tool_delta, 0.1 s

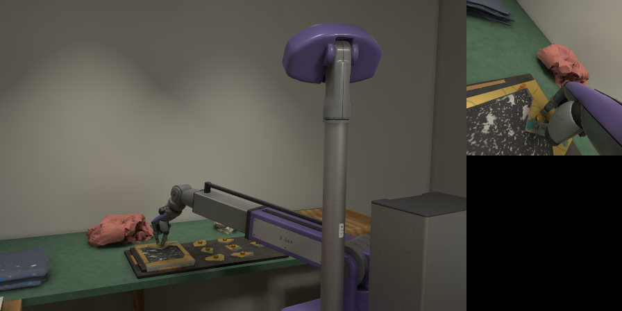R -281 546 1738, 1 100 -2, -75 2 66, 0, tips 15 37 121, 15 64 122, 7 33 70, -8 29 64, -17 31 56. Base. Camera 601, 0 12 99, 100 0 0

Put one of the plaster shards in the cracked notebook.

R500500504t501509497i501492499m500500501r500500499l500500501 B500500500
